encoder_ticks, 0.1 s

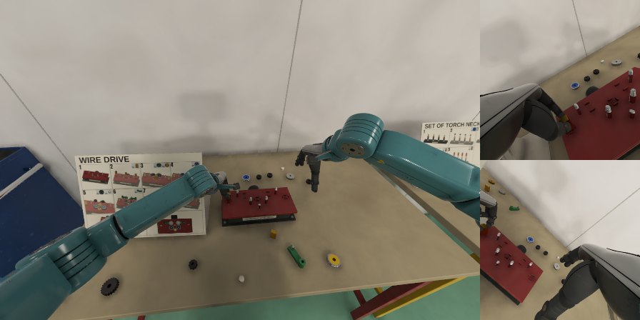R joints 68 56 -57 117 -128 83 -128, 504 -260 237, 0 0 -100, 100 0 0, 96, tips 15 -12 123, 21 106 124, 4 106 125. L joints 59 14 -67 83 26 -66 68, 567 -9 104, 3 -27 -96, -100 1 -3, 1, tips 15 -35 124, 16 -57 125, 7 -45 63. Torso joints 381. Base. Camera 131 -10 600, 79 -9 -61, -11 -99 0
2820,2689,1401,3374,590,2995,596,96,15,-12,123,21,106,124,4,106,125,2717,2208,1290,2996,2349,1299,2825,1,15,-35,124,16,-57,125,7,-45,63,381,0,0,2048

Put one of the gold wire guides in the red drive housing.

2819,2690,1401,3374,590,2994,596,96,15,-12,123,21,106,124,4,106,125,2672,2239,1291,3054,2257,1353,2875,0,16,-47,120,18,-43,121,7,-45,63,381,0,0,2048
